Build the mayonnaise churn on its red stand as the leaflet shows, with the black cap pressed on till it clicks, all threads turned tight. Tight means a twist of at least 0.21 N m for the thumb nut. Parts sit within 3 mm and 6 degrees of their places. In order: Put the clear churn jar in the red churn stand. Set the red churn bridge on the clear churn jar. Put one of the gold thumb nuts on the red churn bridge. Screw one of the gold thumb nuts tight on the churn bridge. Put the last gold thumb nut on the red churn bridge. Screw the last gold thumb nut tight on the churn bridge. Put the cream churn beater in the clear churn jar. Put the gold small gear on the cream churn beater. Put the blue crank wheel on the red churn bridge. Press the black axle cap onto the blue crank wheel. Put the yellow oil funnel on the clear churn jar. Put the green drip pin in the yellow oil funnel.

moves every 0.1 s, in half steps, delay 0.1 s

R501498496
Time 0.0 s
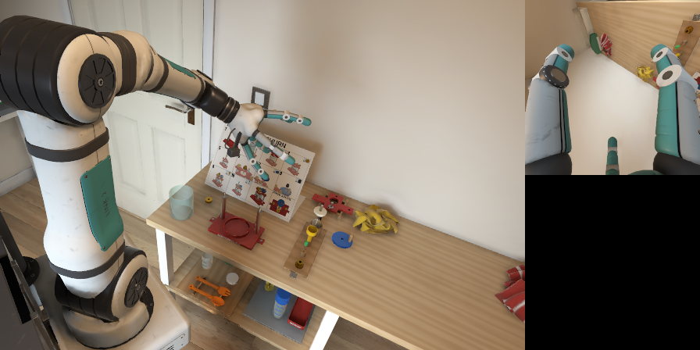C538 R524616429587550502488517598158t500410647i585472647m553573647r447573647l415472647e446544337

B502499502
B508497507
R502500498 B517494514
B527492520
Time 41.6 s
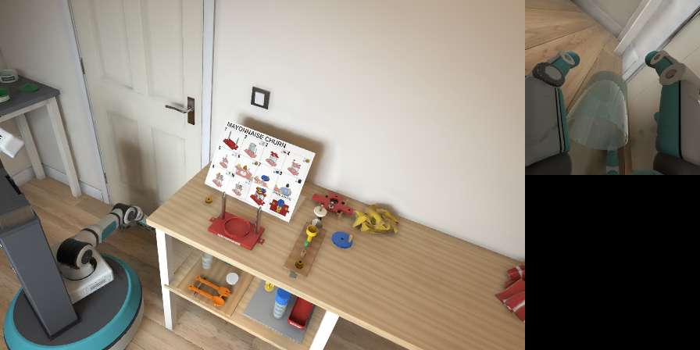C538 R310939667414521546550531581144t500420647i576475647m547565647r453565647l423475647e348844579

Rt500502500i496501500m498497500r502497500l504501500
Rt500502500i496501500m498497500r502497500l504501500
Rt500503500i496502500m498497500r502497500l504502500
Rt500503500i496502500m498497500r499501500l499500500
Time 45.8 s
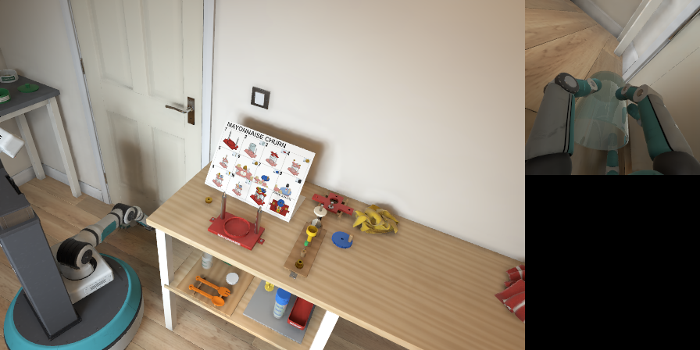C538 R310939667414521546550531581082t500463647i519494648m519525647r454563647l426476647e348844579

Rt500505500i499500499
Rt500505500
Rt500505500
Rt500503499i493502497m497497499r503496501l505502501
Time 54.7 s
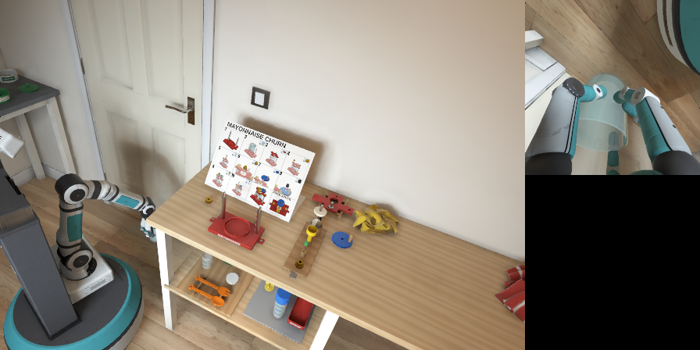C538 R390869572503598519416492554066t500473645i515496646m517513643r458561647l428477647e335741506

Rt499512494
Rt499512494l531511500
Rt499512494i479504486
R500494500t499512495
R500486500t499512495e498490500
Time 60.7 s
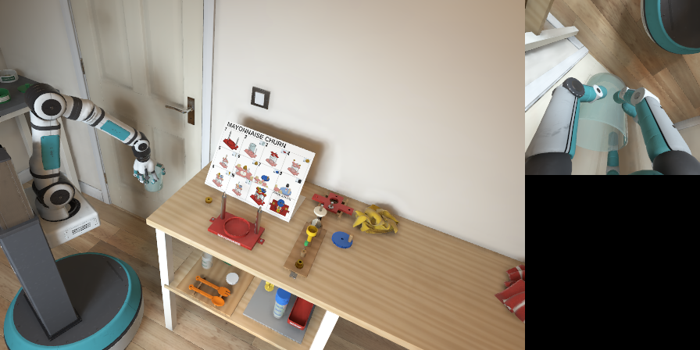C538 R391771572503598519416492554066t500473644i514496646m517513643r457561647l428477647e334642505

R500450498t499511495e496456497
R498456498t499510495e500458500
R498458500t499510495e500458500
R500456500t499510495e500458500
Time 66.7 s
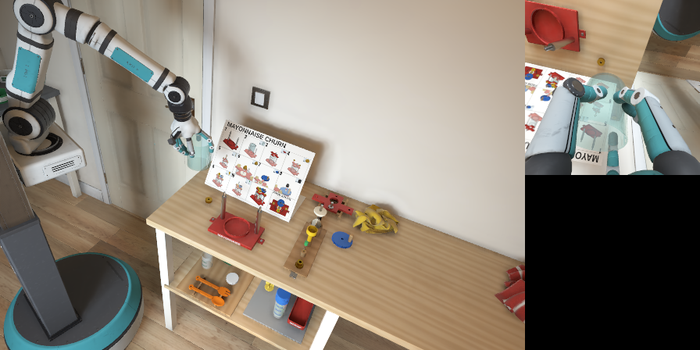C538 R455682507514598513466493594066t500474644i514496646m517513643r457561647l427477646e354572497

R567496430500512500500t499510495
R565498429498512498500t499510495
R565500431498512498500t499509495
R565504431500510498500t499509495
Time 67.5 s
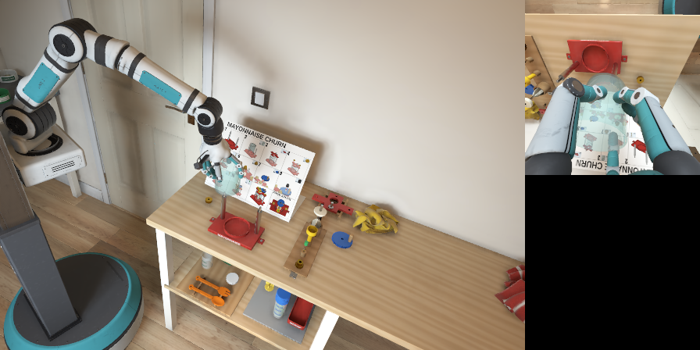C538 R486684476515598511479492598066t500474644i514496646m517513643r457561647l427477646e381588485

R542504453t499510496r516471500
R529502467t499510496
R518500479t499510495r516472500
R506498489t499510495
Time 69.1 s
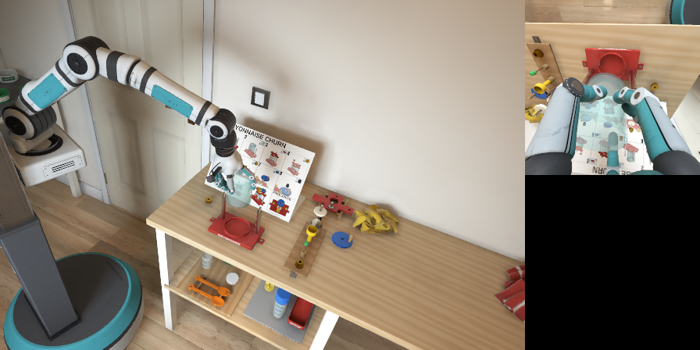C538 R493685467516598511479493598066t500474644i514496646m516513643r457561647l427477646e388595482

R503516507t499509496r516472500
R504532509t499509496
R503540507498500500500t499509496
R501546504t499509496
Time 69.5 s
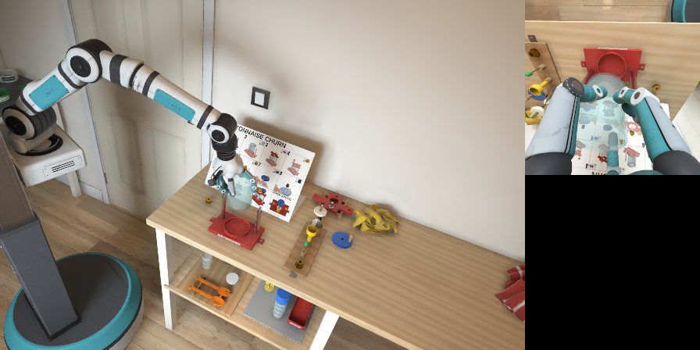C538 R494692469515598510479493598066t500474644i514496646m516513643r457561647l427477646e390597482

R498548502t499509496r516471500
R496548499t499509496
R496550499t499509496r516472500
R498550502t499509496l528514500
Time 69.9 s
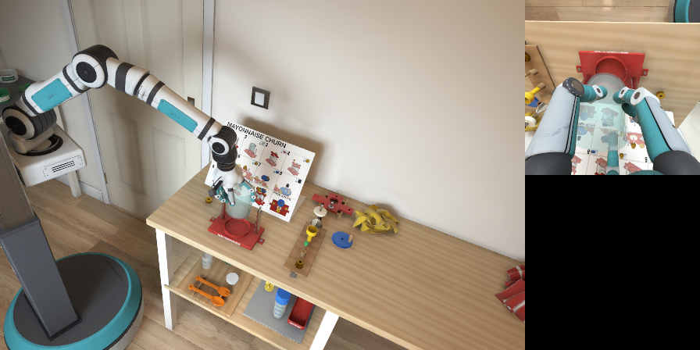C538 R494702469515598510479494598066t500474644i514496646m516513643r457561647l427477646e392600482

R498548502t499509496
R496546499t499509496l529514500
R496544499t499509496
R496536499t499509496r516471500
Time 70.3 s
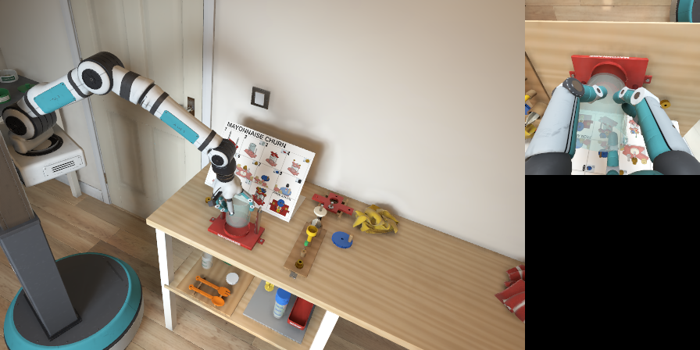C538 R495714469515598510479494598066t500474644i514496646m516513643r457561647l427477646e396605481

R498526500t499509496
R498514500t499509496r515472500
Rt499509496
Rt499509496l528514500
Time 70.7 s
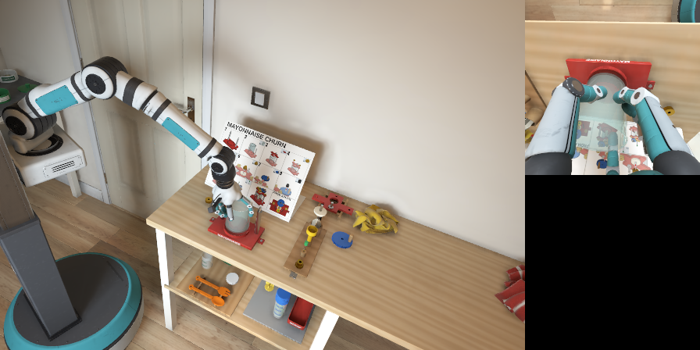C538 R495718469515598510479494598066t500474644i514496646m516513643r457561647l427477646e397607481

Rt499509496
Rt499509496
R496500501t499509496l529514500
R493504503503500496500t499509496
R493506503t499509496
R496502499t499509496
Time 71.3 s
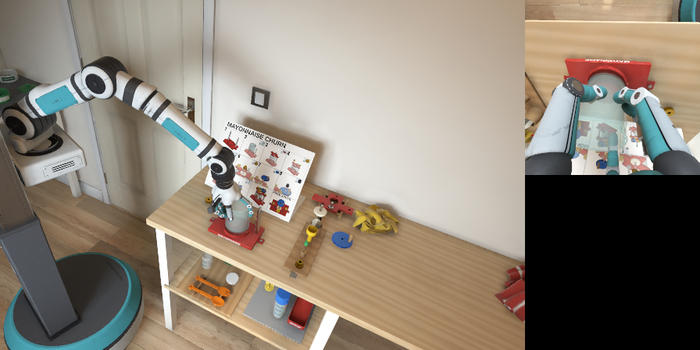C538 R494720469516598511479493598066t500474644i514496646m516513643r457561647l427477646e397607480

R498500500t499509496
R498500500t499509496
R498502500t499509496
R498504500t499509496
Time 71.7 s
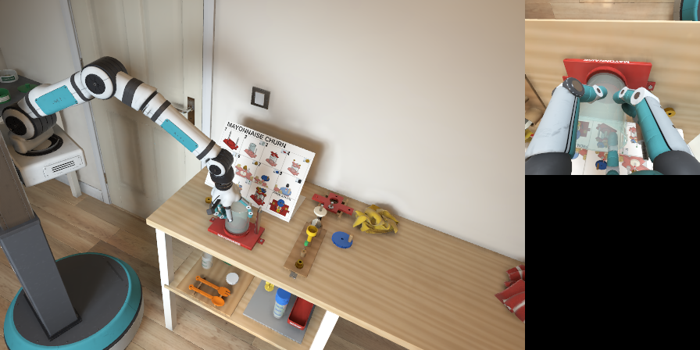C538 R494720469517598511479493598066t500474644i514496646m516513643r457561647l427477646e397607480

R498506502t499509496
R496508501t499509496r516472500
R496508501t499509496i484503491r516471500l528513501
R496510501t499509496
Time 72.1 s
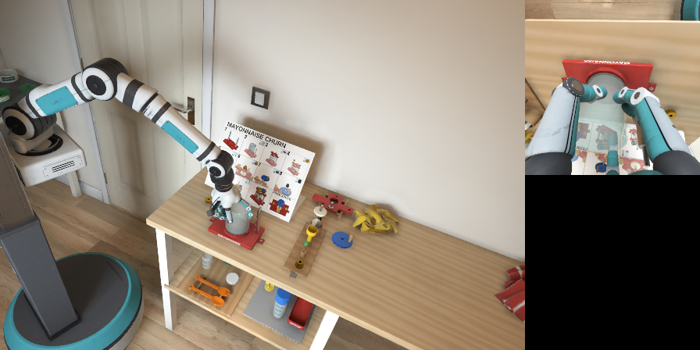C538 R494722469517598511479493598066t500474644i514496646m516513643r456561647l427477646e398608480

R498508502t499509496l528514500
R498504502t499509496
Rt499509496
Rt499509496r517472500
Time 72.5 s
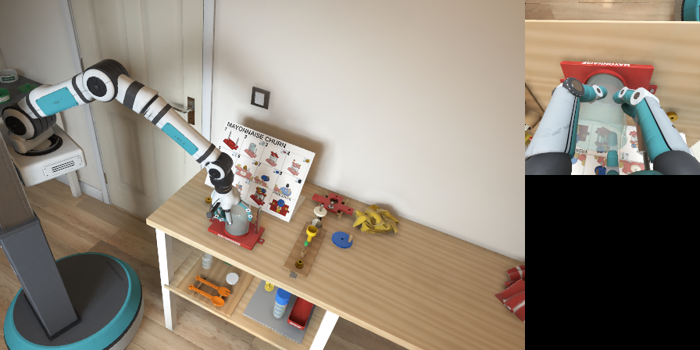C538 R494723469517598511480493598067t500473645i515495646m516513643r456562647l426476646e398609480

Rt499509496
Rt499506498i490502495m491495496r510483502l517509502
R498500502t500501500i498500500m498500500r502497501l503501501
R496498501t500499500i501500500m500501500r499500500l499500500
Rr499500500
Rt500499499i501500499m501501499r500500501
Rm501502500r500500501l500500501
Rt500496500i504499500m503504501r498502501l497500501
Rt500486502i511496501m506513503r496506500l494499501
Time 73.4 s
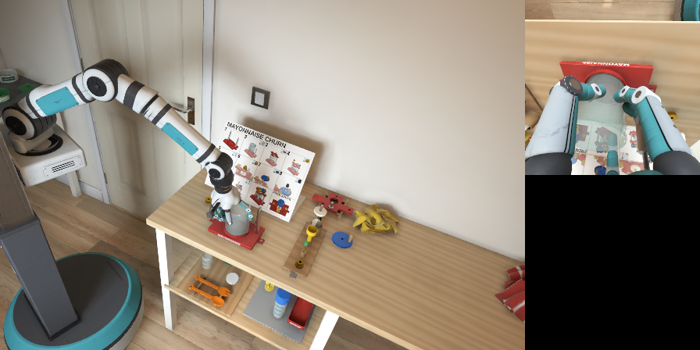C538 R494724469517598511479493598072t500470644i517495646m518515642r454564647l422474646e398609480

Rt500477502i517494501m510520503r493510499l491498500
Rt500477502i521493501m512524503r495507499l491498500
Rt500482501i522493500m513523502l493498500
Rt500487500i522493500m511518501l499500500
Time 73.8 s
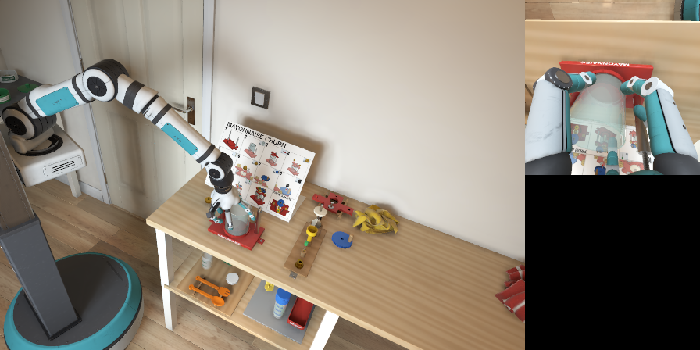C538 R494724469517598511479493598115t500444647i538488647m530540647r447573646l410471645e398609480

Rt500489500i522493500m509514500l504501501
Rt500489500i522493500m508512500
Rt500489500i519494500m507511500l504501501
Rt500489500i516495500m507510500
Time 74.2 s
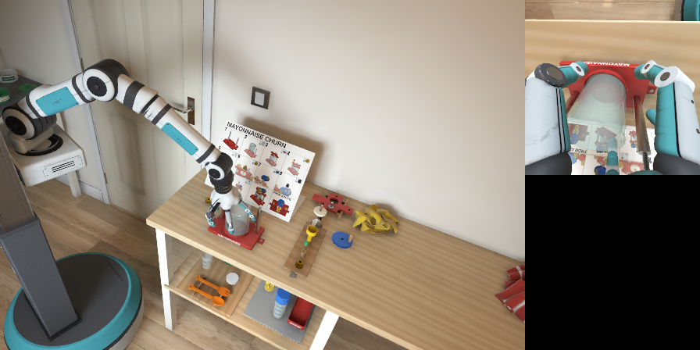C538 R494724469517598511479493598138t500430647i564479647m541556647r447573646l414472646e398609480

Rt500489499i513496499m507509499
Rt500491499i510497499m506508499
Rt500494500m504505500
R498492500i503499500
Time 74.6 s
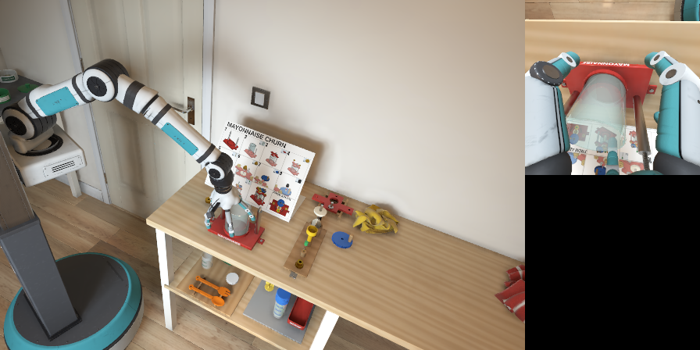C538 R494724469517598511479493598153t500419646i577475647m548566646r447573646l415472647e398609480

R498478500
R498460500l501501500
R496440499l499500500
R496426499500502498500
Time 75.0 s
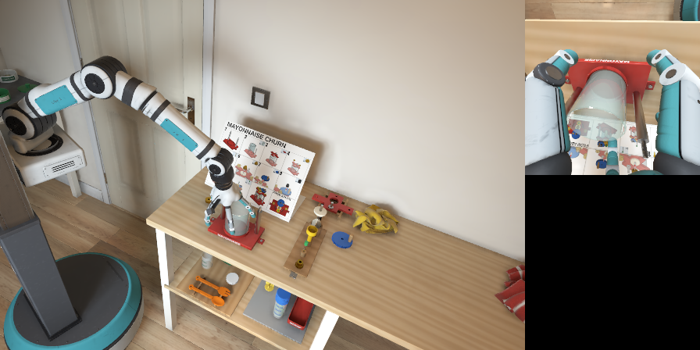C538 R494716469517598511479493598155t500417647i579475647m549567647r447573646l415473647e396605481

R498418500499506496500
R496418499500516492500
R494422499498534479500
R493428496500550469500
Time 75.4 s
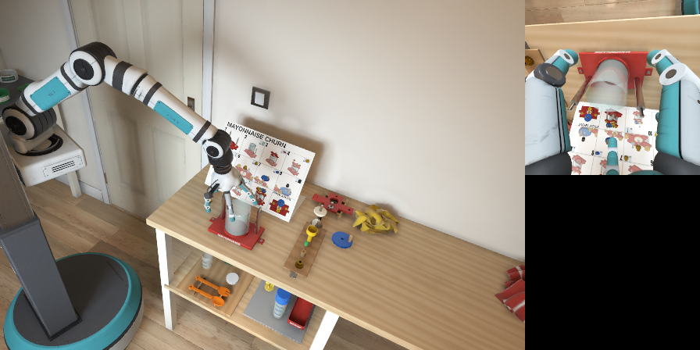C538 R494699469526596507492495600155t500417647i579475647m549567647r447573646l414472647e387595483

R493434496503556464500
R495438495505556462500
R495442495509550463500
R495446497511542467500
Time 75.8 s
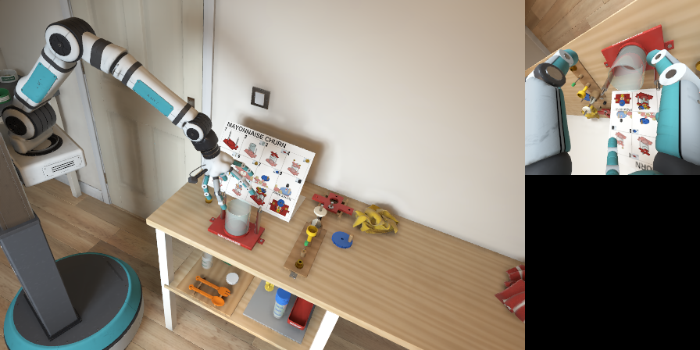C538 R494686467552585495530487595155t500417647i579475647m549567647r447573646l414472647e374583486

R496456497509530475500
R498468500505518485500
R498484500
hold
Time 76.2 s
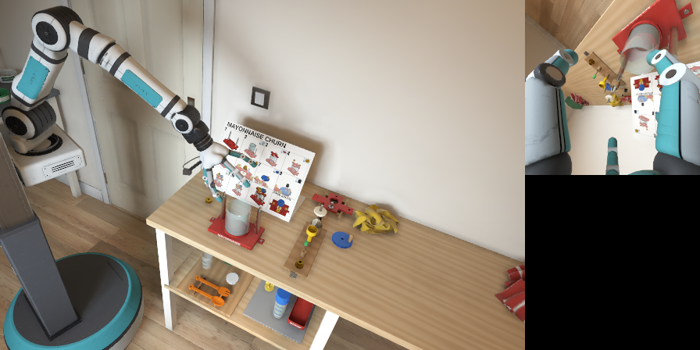C538 R494679467561579490542479588155t500417647i579475647m549567647r447573646l414472647e369579488

hold
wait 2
B499497501
B497492504
B494485507
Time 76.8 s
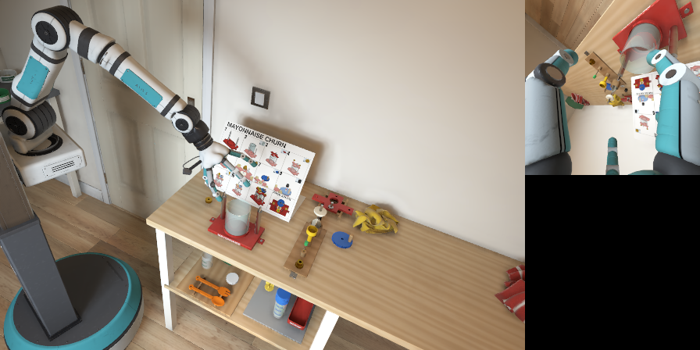C538 R494679467561579490542479589155t500417647i579475647m549567647r447573646l414472647e369579487

B491478510
B488472513
B486466515
B485461518
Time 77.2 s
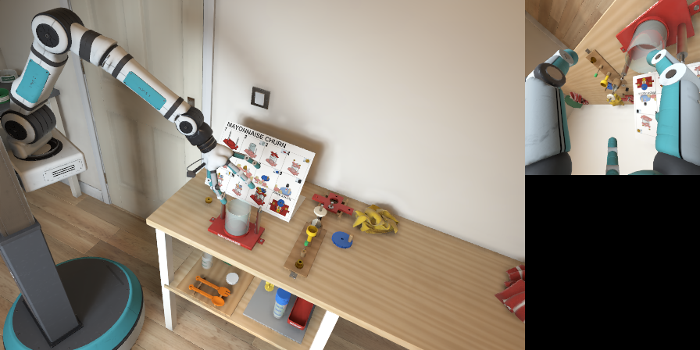C538 R498679464561579492539479590155t500417647i579475647m549567647r447573646l414472647e373579481

B484457520
R500500498 B482453522
B480450523
B480448524
